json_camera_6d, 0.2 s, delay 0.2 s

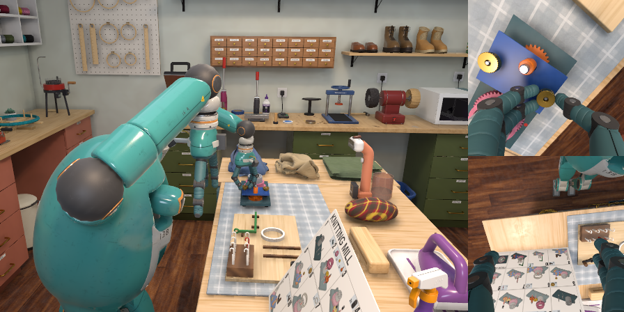R -62 81 804, 0 95 31, 9 -30 95, 126, tips 0 -75 146, 12 74 147, -12 74 147. L 44 120 1539, -1 95 30, -87 14 -47, 20, tips 0 20 145, 12 -18 146, -12 -17 146. Base. Camera 1540, 1 -95 -30
{"right": {"position": [-0.062, 0.081, 0.804], "rotation": [-0.995, -0.034, 0.089, 0.095, -0.305, 0.948], "gripper": 0.126, "thumb": [0.000, -0.075, 0.146], "index": [0.012, 0.074, 0.147], "middle": [-0.012, 0.074, 0.147]}, "left": {"position": [0.044, 0.120, 1.539], "rotation": [0.489, 0.268, -0.830, -0.872, 0.144, -0.467], "gripper": 0.020, "thumb": [0.000, 0.020, 0.145], "index": [0.012, -0.018, 0.146], "middle": [-0.012, -0.017, 0.146]}, "base": [0.000, 0.000, 0.000]}

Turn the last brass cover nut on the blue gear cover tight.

{"right": {"position": [-0.062, 0.081, 0.804], "rotation": [-0.995, -0.034, 0.089, 0.095, -0.305, 0.948], "gripper": 0.126, "thumb": [0.000, -0.075, 0.146], "index": [0.012, 0.074, 0.147], "middle": [-0.012, 0.074, 0.147]}, "left": {"position": [0.045, 0.119, 1.538], "rotation": [0.512, 0.263, -0.818, -0.859, 0.152, -0.489], "gripper": 0.025, "thumb": [0.000, 0.021, 0.145], "index": [0.012, -0.021, 0.146], "middle": [-0.012, -0.020, 0.146]}, "base": [0.000, 0.000, 0.000]}
